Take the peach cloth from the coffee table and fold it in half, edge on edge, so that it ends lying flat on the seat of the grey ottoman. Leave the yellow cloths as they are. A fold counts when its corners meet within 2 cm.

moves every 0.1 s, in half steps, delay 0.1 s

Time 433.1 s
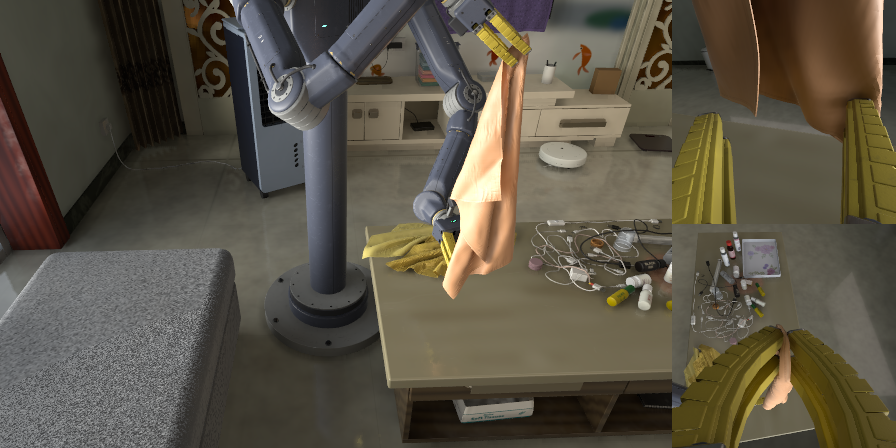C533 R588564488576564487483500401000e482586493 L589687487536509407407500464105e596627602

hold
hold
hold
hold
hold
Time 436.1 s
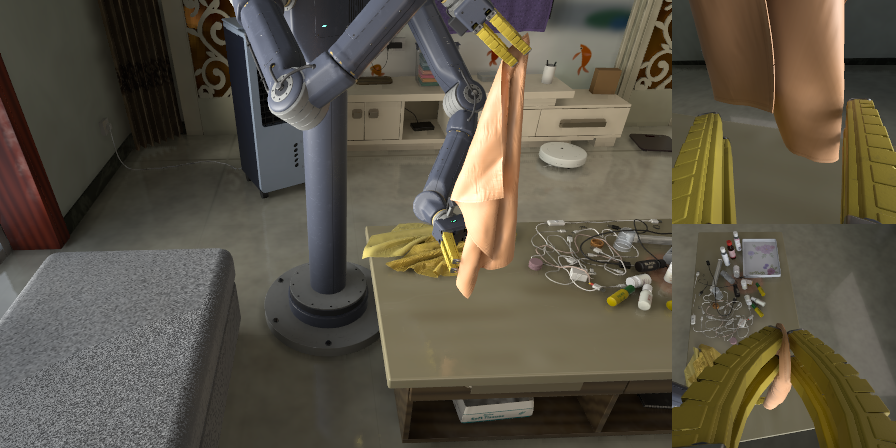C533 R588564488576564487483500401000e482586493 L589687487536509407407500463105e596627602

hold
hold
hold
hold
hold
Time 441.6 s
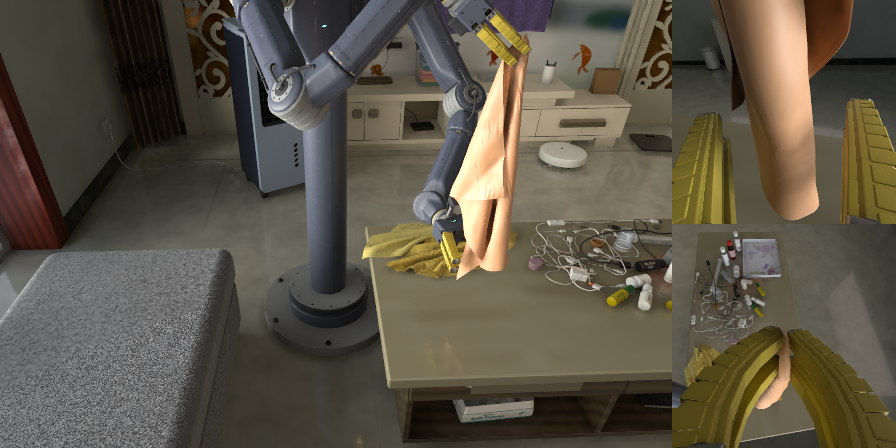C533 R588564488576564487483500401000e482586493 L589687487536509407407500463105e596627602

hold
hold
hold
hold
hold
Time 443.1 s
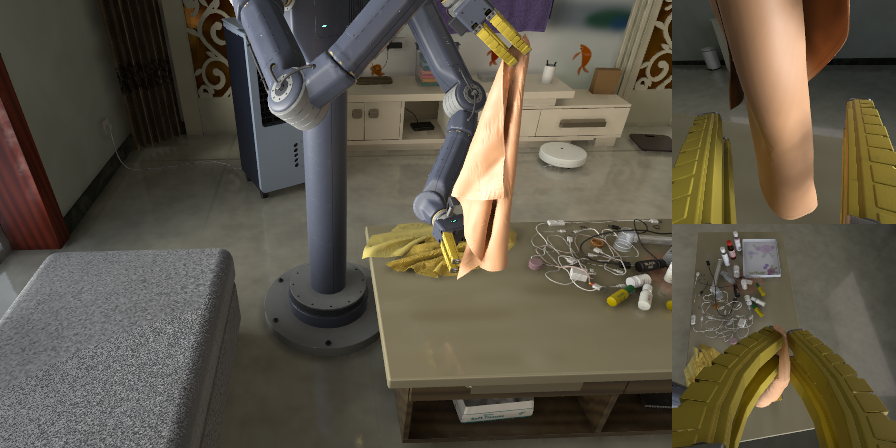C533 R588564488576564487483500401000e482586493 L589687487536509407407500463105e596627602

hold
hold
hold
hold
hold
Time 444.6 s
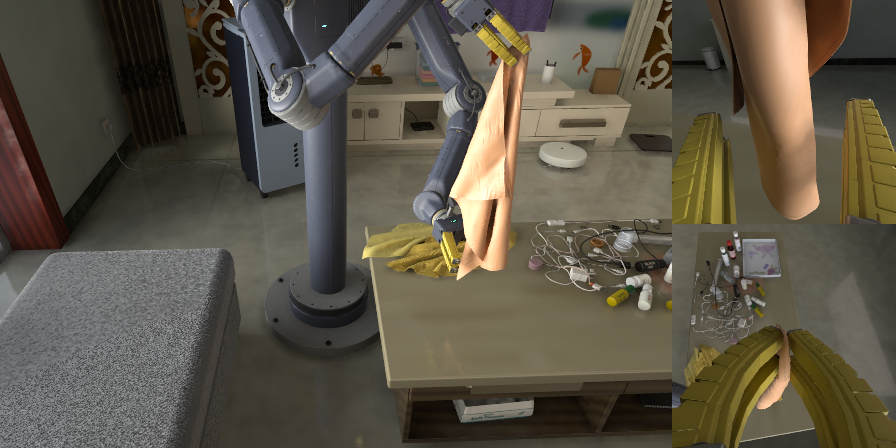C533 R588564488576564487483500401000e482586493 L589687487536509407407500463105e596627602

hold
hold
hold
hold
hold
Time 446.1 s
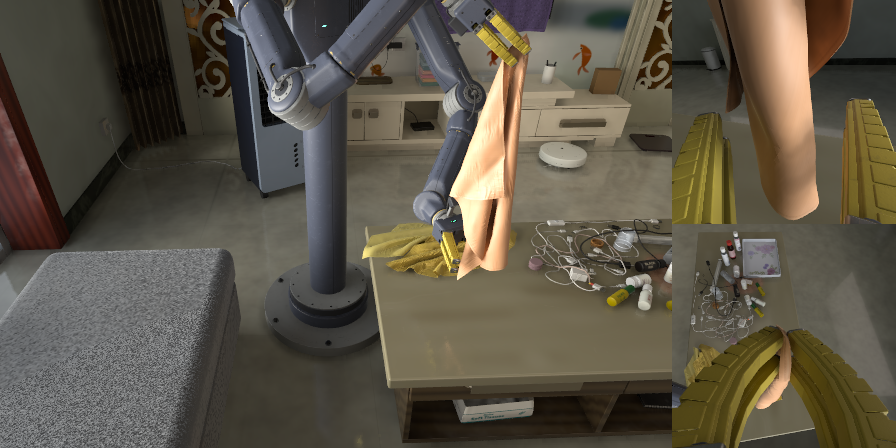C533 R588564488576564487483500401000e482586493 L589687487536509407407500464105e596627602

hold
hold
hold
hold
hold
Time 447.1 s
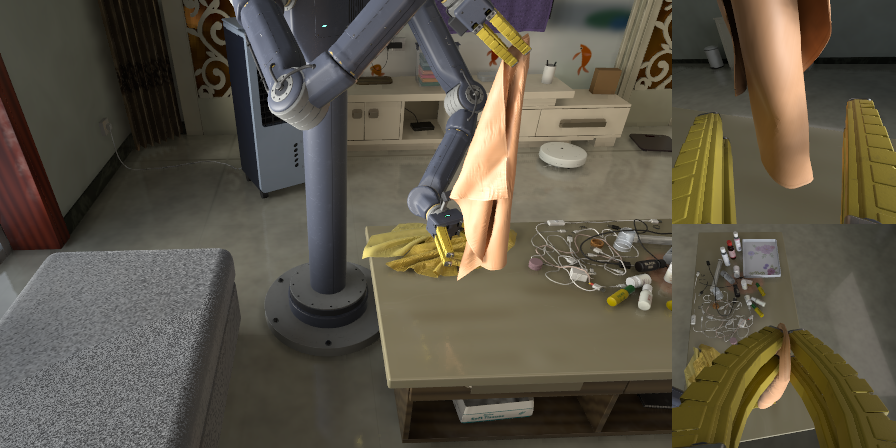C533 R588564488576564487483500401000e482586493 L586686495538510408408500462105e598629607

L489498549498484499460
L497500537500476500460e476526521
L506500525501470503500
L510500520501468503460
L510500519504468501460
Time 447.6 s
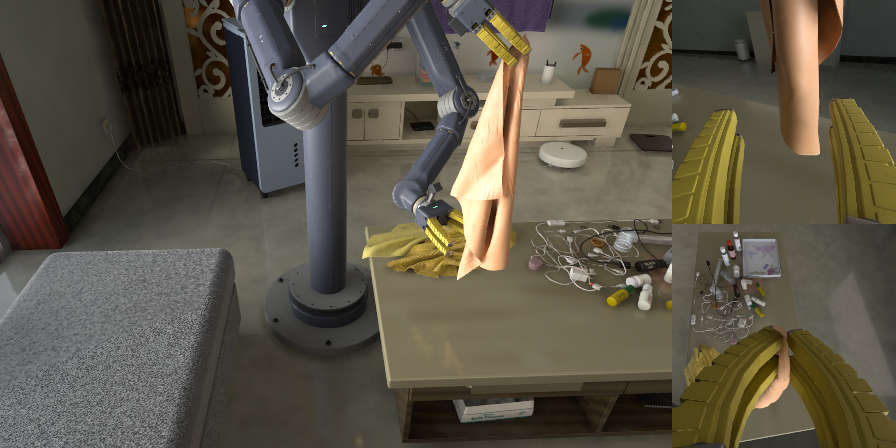C533 R588564488576564487483500401000e482586493 L585686506555511417417499445077e596635616

L511502517504470501467
L505502510502482501500
hold
L502498501498498499500
hold
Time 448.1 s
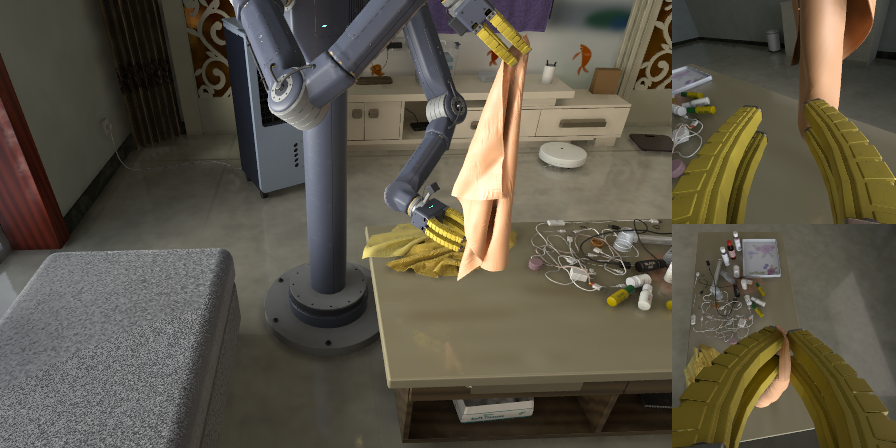C533 R588564488576564487483500401000e482586493 L586686509568512428427500431038e587640617

hold
hold
hold
hold
hold
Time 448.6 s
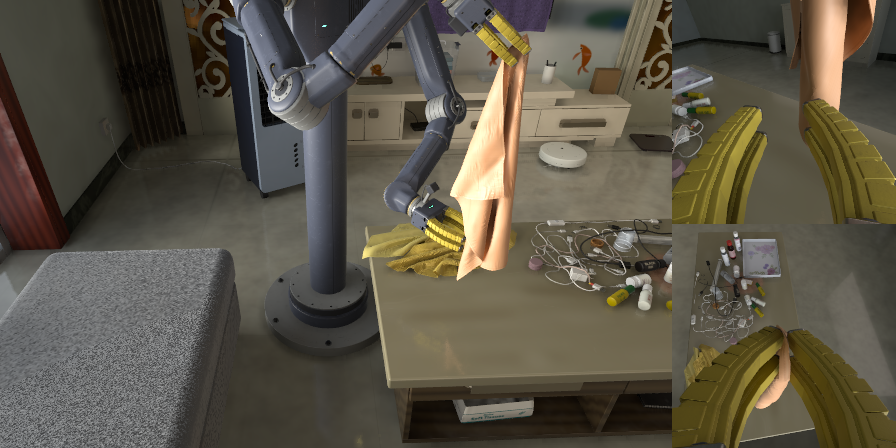C533 R588564488576564487483500401000e482586493 L586686509568512428427500431038e587640617

hold
hold
hold
hold
hold
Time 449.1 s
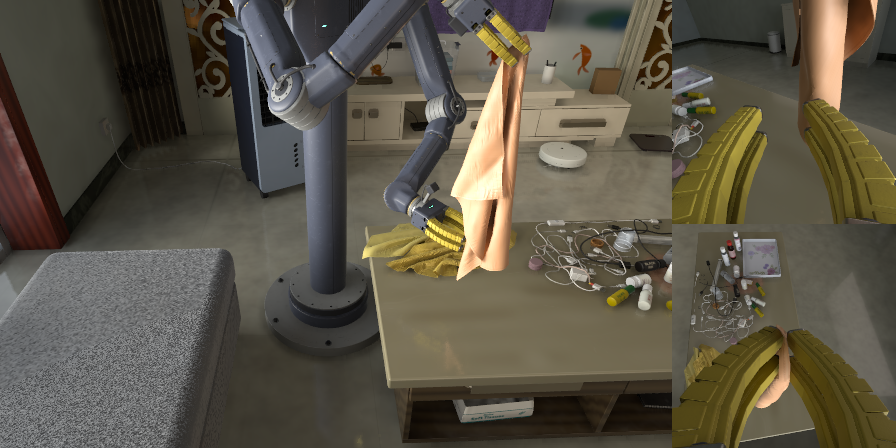C533 R588564488576564487483500401000e482586493 L586686509568512428427500431038e587640617

hold
hold
hold
hold
hold
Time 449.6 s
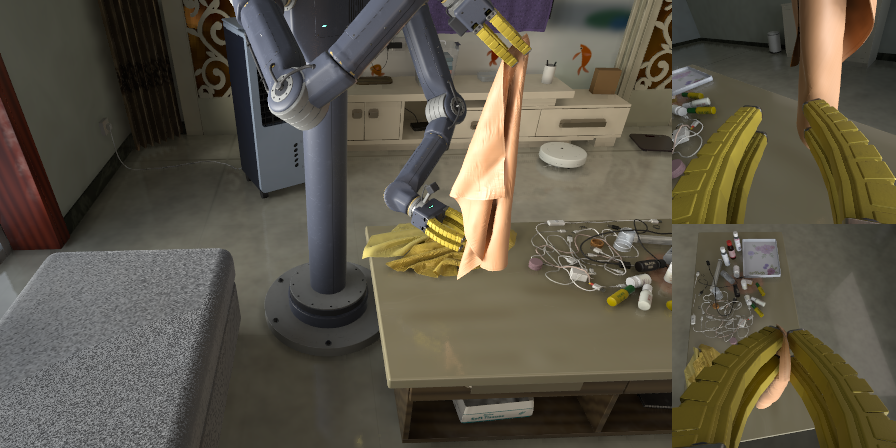C533 R588564488576564487483500401000e482586493 L586686509568512428427500431038e587640617

hold
hold
hold
hold
hold
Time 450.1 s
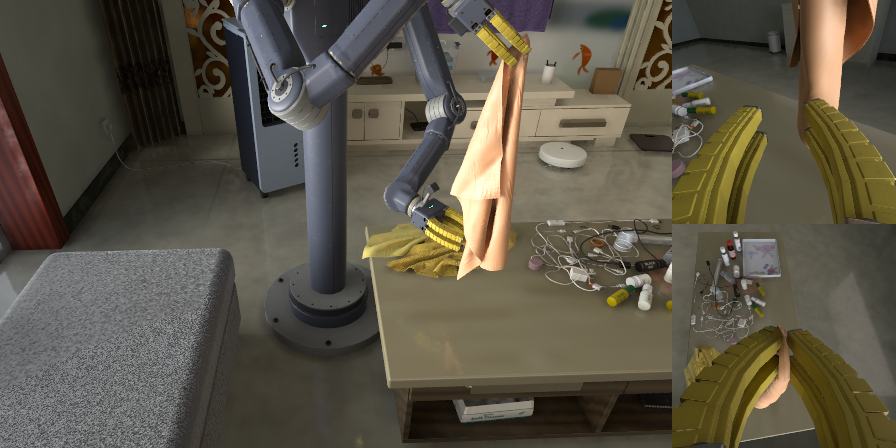C533 R588564488576564487483500401000e482586493 L586686509568512428427500431038e587640617

hold
hold
hold
hold
hold
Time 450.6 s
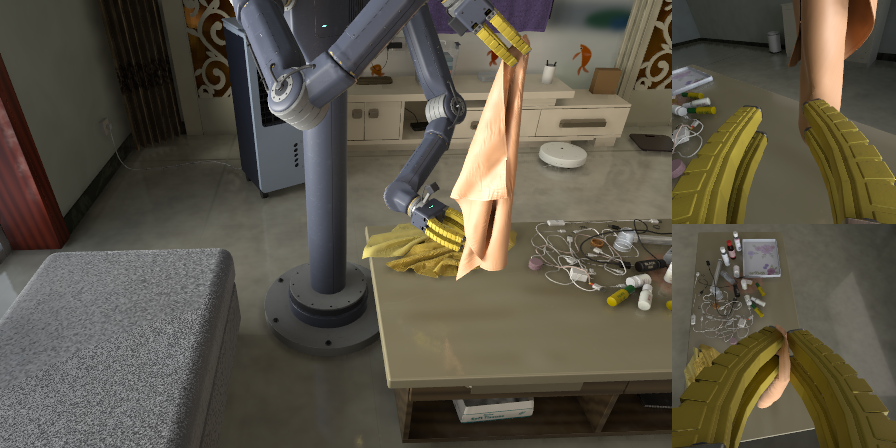C533 R588564488576564487483500401000e482586493 L586686509568512428427500431038e587640617

hold
hold
hold
hold
hold
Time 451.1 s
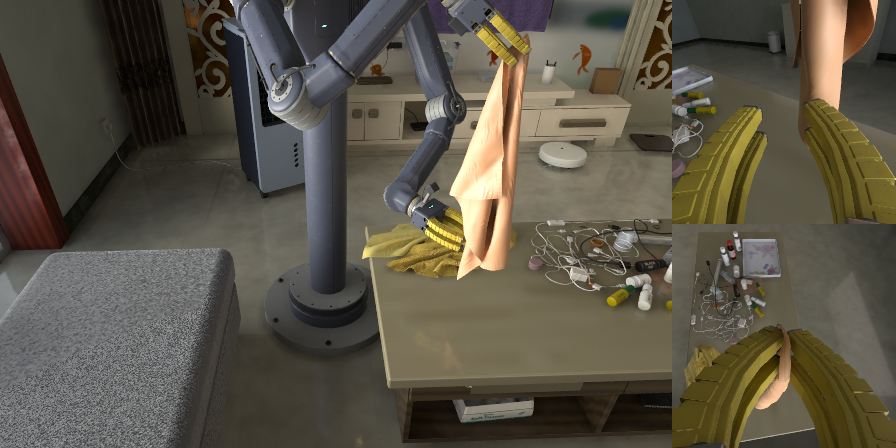C533 R588564488576564487483500401000e482586493 L586686509568512428427500431038e587640617

hold
hold
hold
hold
hold
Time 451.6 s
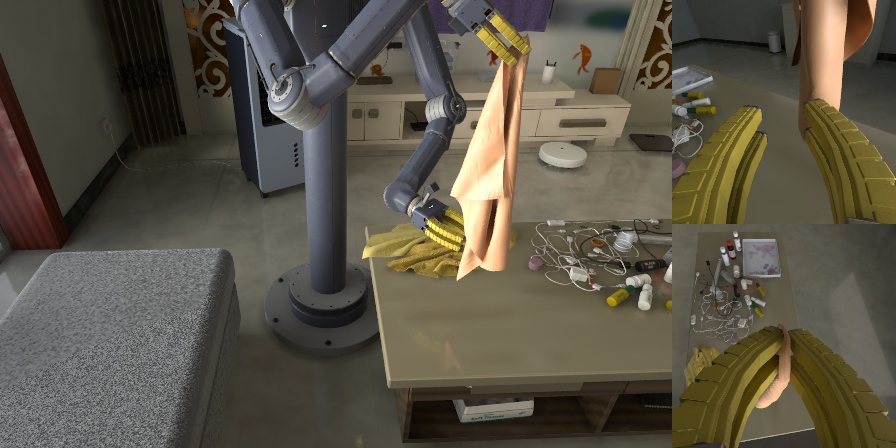C533 R588564488576564487483500401000e482586493 L586686509568512428427500431038e587640617

hold
hold
hold
hold
hold
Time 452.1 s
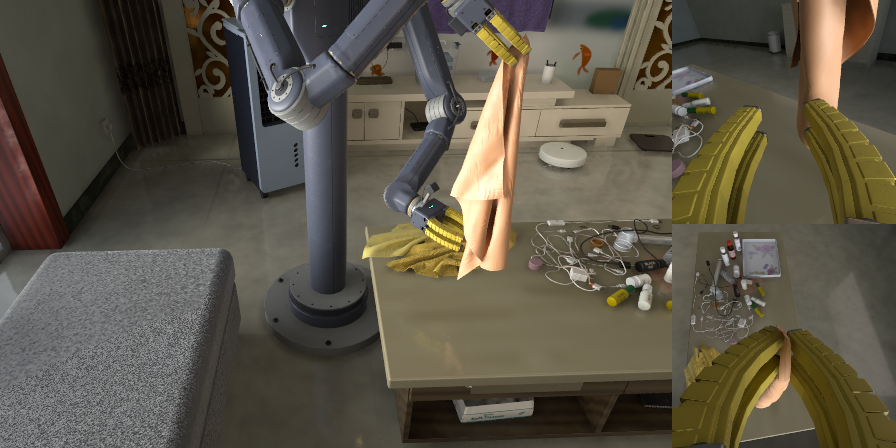C533 R588564488576564487483500401000e482586493 L586686509568512428427500431038e587640617

L524506494
L549510488
L557510482
L551508476502502501500
L546504466
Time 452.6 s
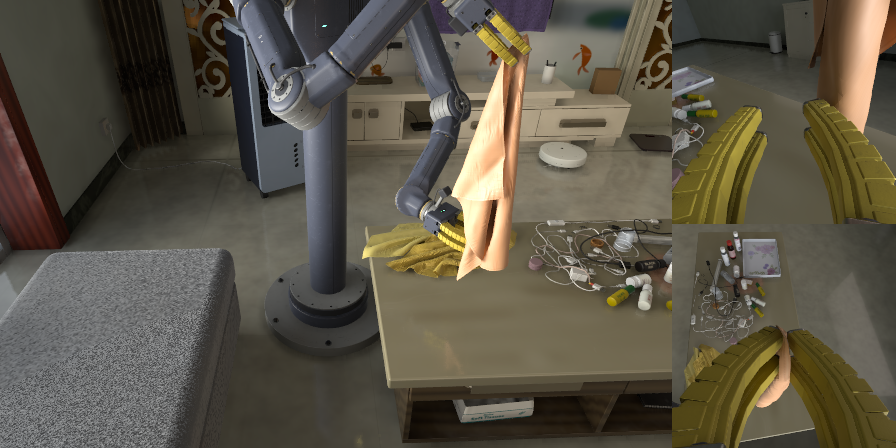C533 R588564488576564487483500401000e482586493 L596688506568512428427500431038e590638615

L542502460e505478462
L522500461
L505498463
L485498469
L471498473
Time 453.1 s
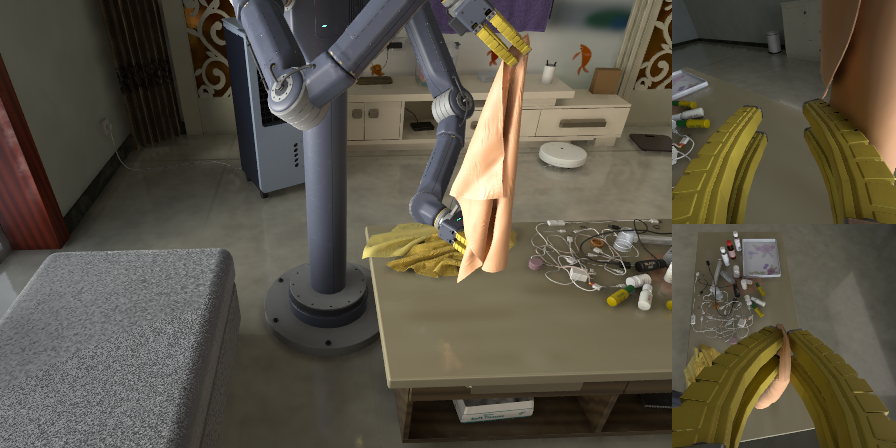C533 R588564488576564487483500401000e482586493 L603688496568512428427500432038e589633607

L466500475
L468498478
L479498486
hold
hold
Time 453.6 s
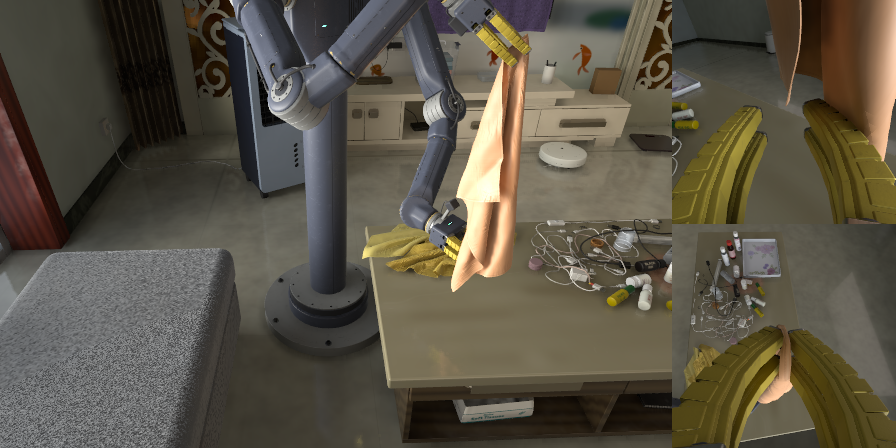C533 R588564488576564487483500401000e482586493 L596688491568512428427500432038e582633601

hold
hold
hold
hold
hold
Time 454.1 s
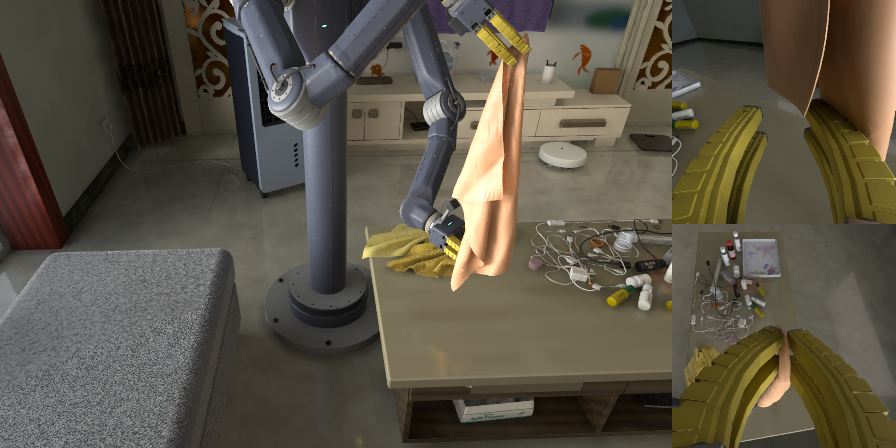C533 R588564488576564487483500401000e482586493 L596688491568513428427500432038e582633601

hold
hold
hold
hold
hold
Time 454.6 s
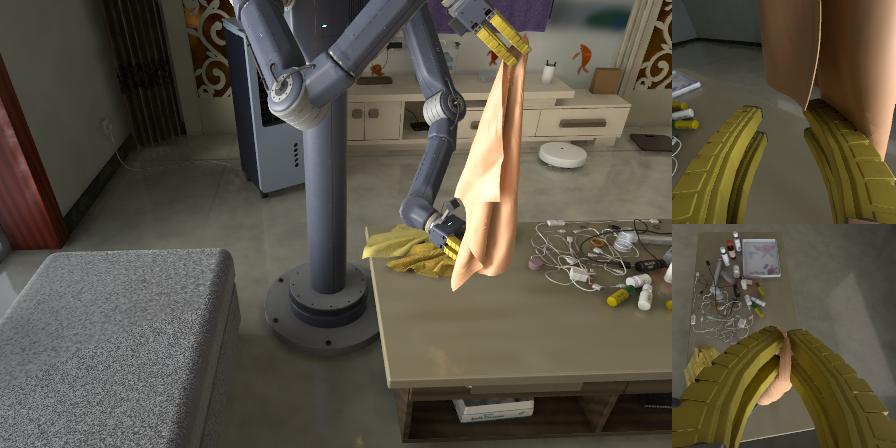C533 R588564488576564487483500401000e482586493 L596688491568513428427500432038e582633601

hold
hold
hold
hold
hold
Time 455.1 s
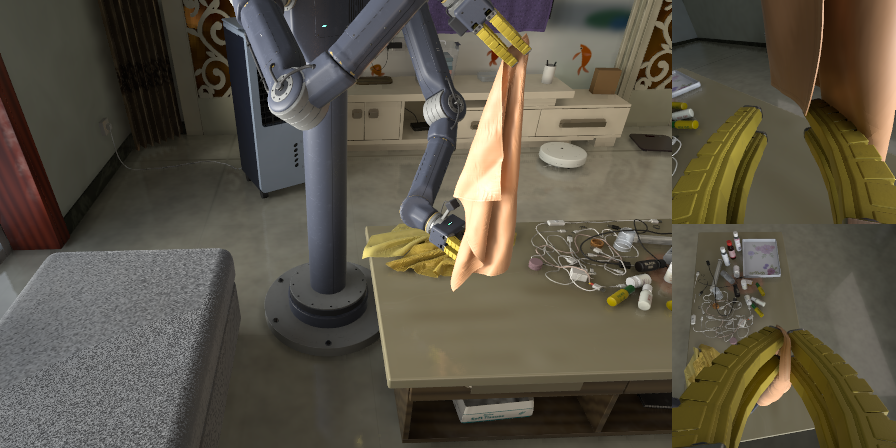C533 R588564488576564487483500401000e482586493 L596688491568513428427500432038e582633601

hold
hold
hold
hold
hold
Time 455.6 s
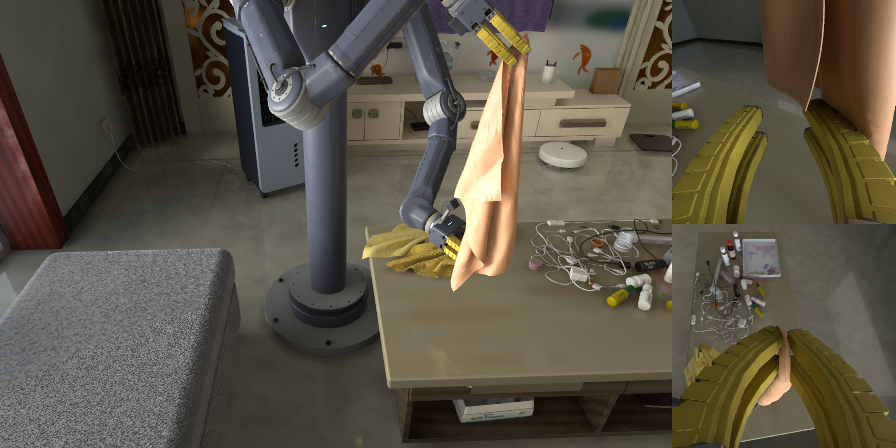C533 R588564488576564487483500401000e482586493 L596688491568513428427500432038e582633601

hold
hold
hold
hold
hold
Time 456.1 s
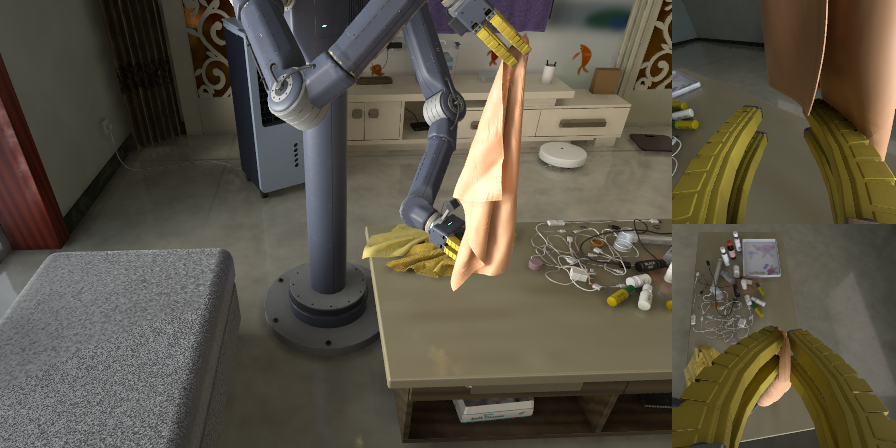C533 R588564488576564487483500401000e482586493 L596688491568513428427500432038e582633601

hold
hold
hold
hold
hold
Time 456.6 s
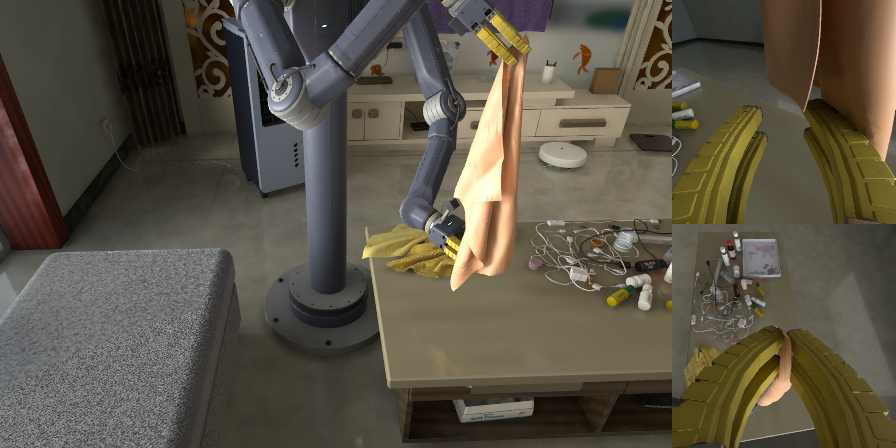C533 R588564488576564487483500401000e482586493 L596688491568513428427500432038e582633601

hold
hold
hold
hold
hold
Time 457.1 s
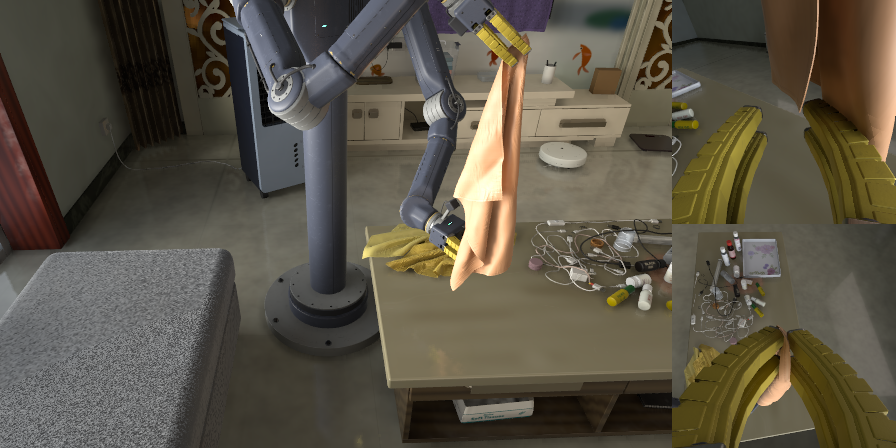C533 R588564488576564487483500401000e482586493 L596688491568513428427500432038e582633601

hold
hold
hold
hold
L494480500
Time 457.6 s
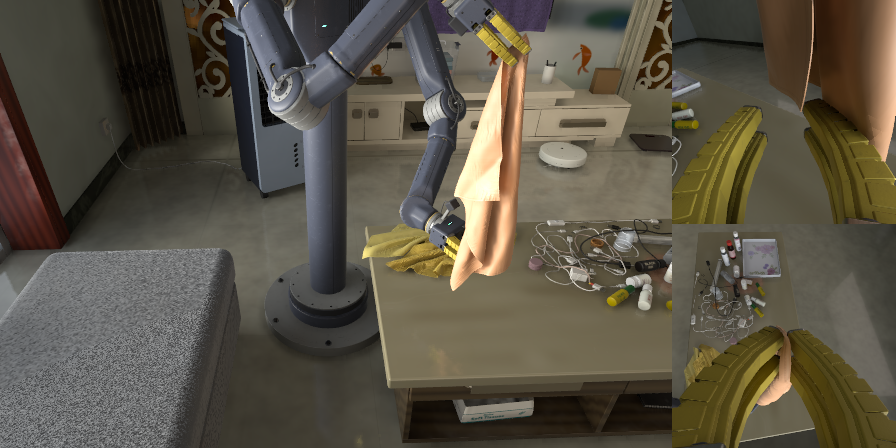C533 R588564488576564487483500401000e482586493 L596688491568513428427500432038e582633601

L490460499
L489452500
L490454503498498499500
L487454506e523496508
L488456509
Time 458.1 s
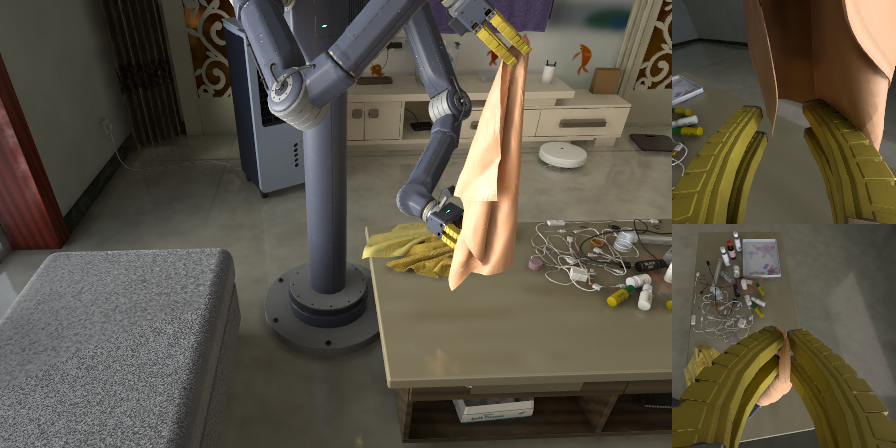C533 R588564488576564487483500401000e482586493 L593677491568513428427500431038e586633603

L496474505
hold
hold
L500498500
hold
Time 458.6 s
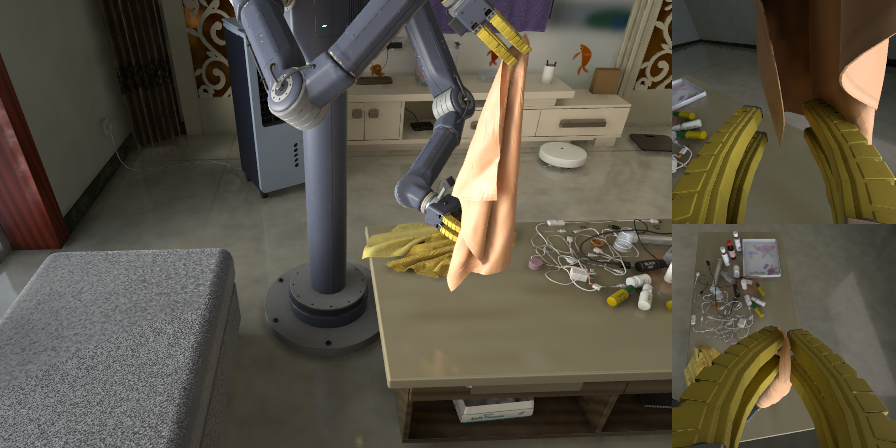C533 R588564488576564487483500401000e482586493 L592672492568512428428500431038e589632604

L500500500
hold
hold
hold
hold
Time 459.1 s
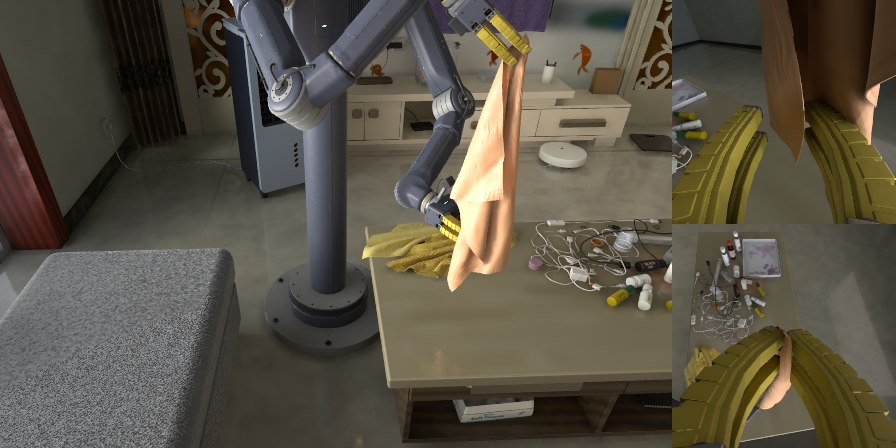C533 R588564488576564487483500401000e482586493 L592672492568512428428500431038e589632604

hold
hold
hold
hold
hold
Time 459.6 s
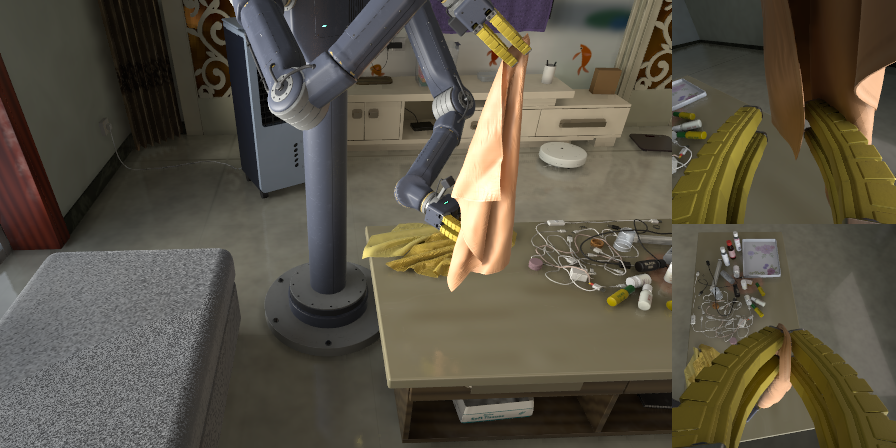C533 R588564488576564487483500401000e482586493 L592672492568512428428500431038e589632604

hold
hold
hold
hold
hold
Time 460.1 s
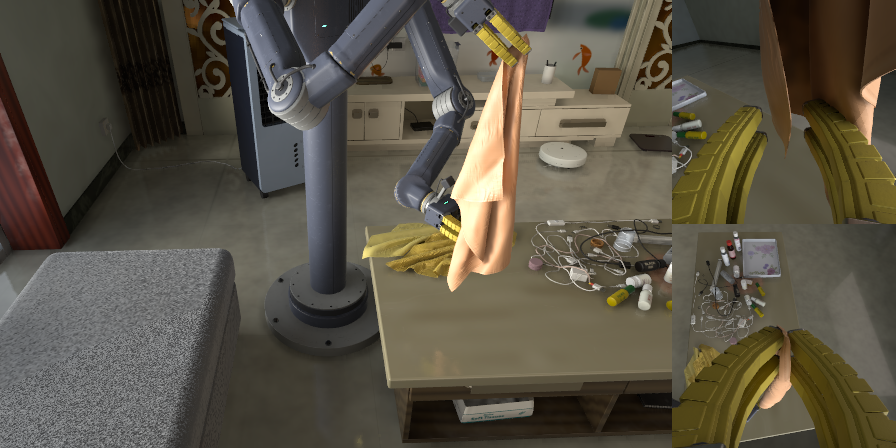C533 R588564488576564487483500401000e482586493 L592672492568512428427500431038e589632604

hold
hold
hold
hold
hold
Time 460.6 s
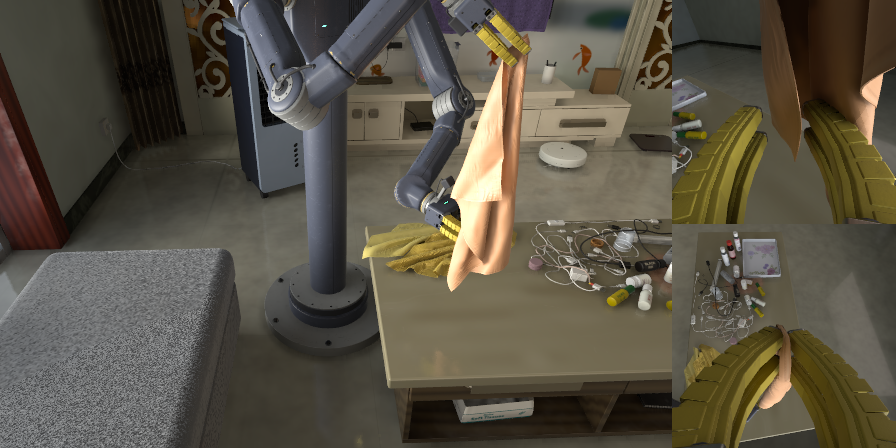C533 R588564488576564487483500401000e482586493 L592672492568512428428500431038e589632604

hold
hold
hold
hold
hold
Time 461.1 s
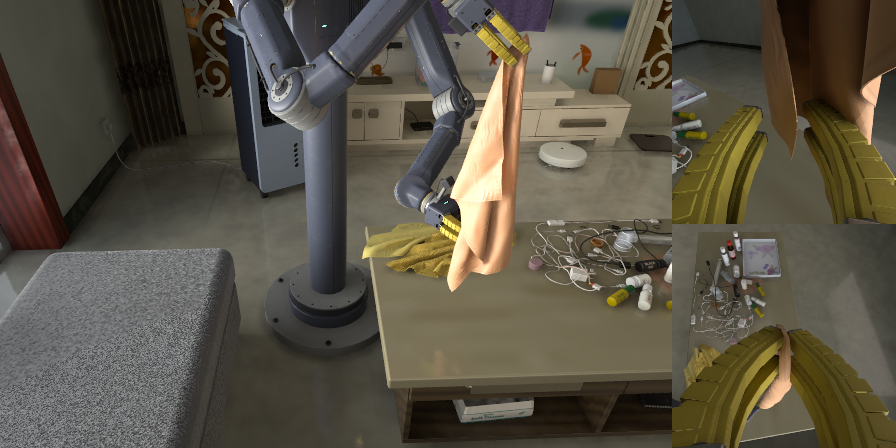C533 R588564488576564487483500401000e482586493 L592672492568512428428500431038e589632604

hold
hold
hold
hold
hold
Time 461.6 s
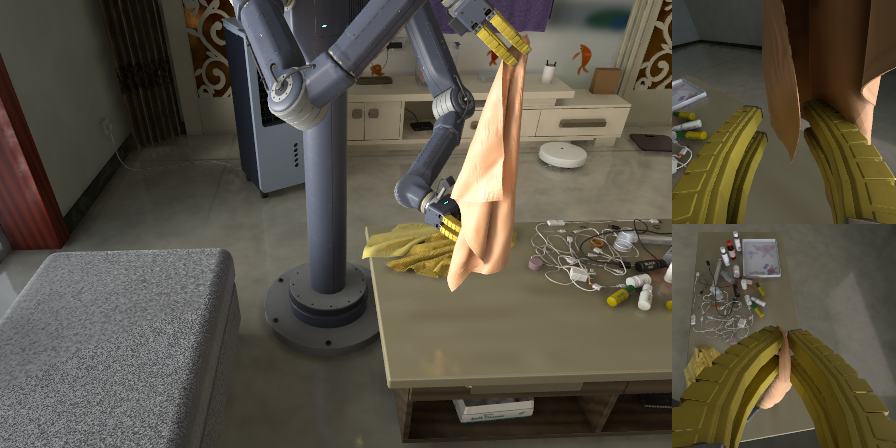C533 R588564488576564487483500401000e482586493 L592672492568512428428500431038e589632604

hold
hold
hold
hold
hold
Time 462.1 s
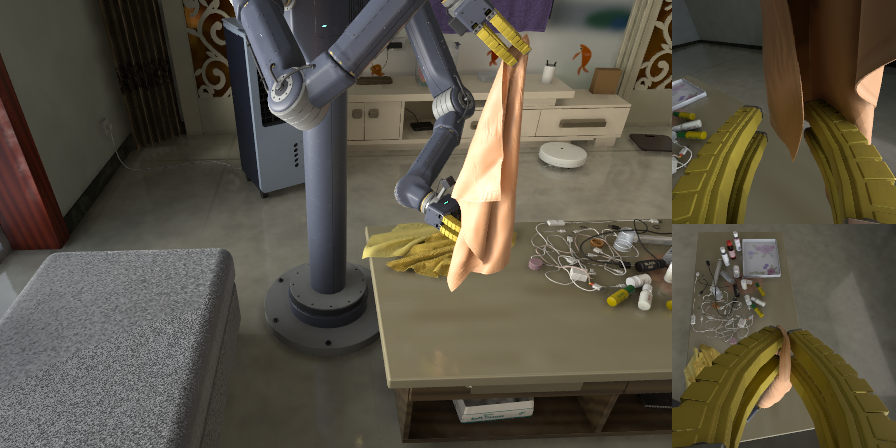C533 R588564488576564487483500401000e482586493 L592672492568512428428500431038e589632604

hold
hold
hold
L500500500500500500461
hold
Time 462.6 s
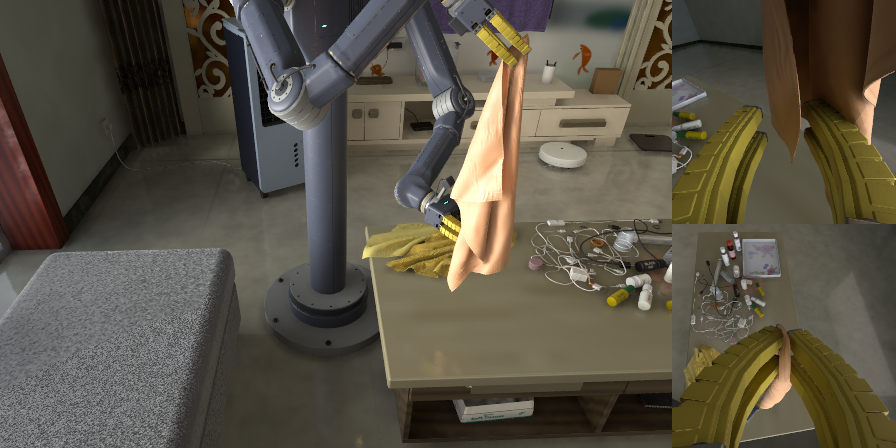C533 R588564488576564487483500401000e482586493 L592672492568512428428500431038e589632604

hold
hold
hold
hold
hold
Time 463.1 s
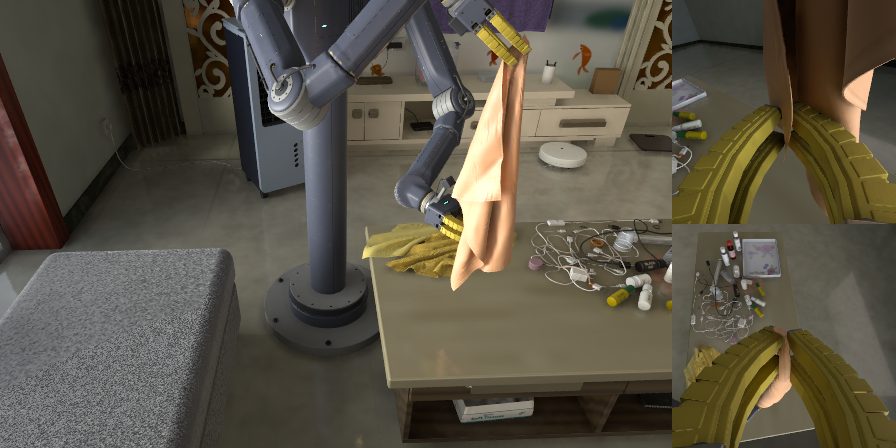C533 R588564488576564487483500401000e482586493 L592672492568512428428500431001e589632604

hold
hold
hold
hold
hold
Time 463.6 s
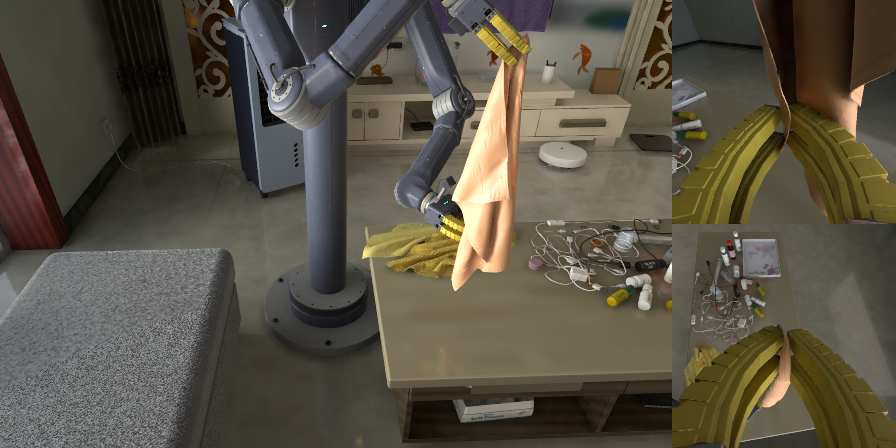C533 R588564488576564487483500401000e482586493 L592672492568512428427500431000e589632604

hold
hold
hold
hold
hold
